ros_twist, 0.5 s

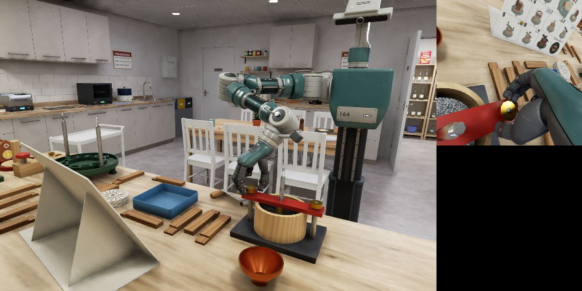R 537 -208 129, 0 1 -100, 74 -67 -1, 40, tips 15 19 125, 24 74 125, 7 74 126, -10 40 66, -22 39 59. Base. Camera 1244 94 447, -84 -49 -24, -51 86 1

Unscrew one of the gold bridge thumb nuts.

twist: {linear: {x: 0.000, y: -0.002, z: 0.001}, angular: {x: -0.05, y: 0.00, z: -2.21}}
gripper: {position: 0.040}
thumb: {thumb_x: 0.000, thumb_y: 0.000, thumb_z: 0.000}
index: {index_x: 0.000, index_y: 0.000, index_z: 0.000}
middle: {middle_x: 0.000, middle_y: 0.000, middle_z: 0.000}
ring: {ring_x: 0.000, ring_y: 0.000, ring_z: 0.000}
little: {little_x: 0.000, little_y: 0.000, little_z: 0.000}
cmd_vel: {linear: {x: 0.000, y: 0.000}, angular: {z: 0.000}}
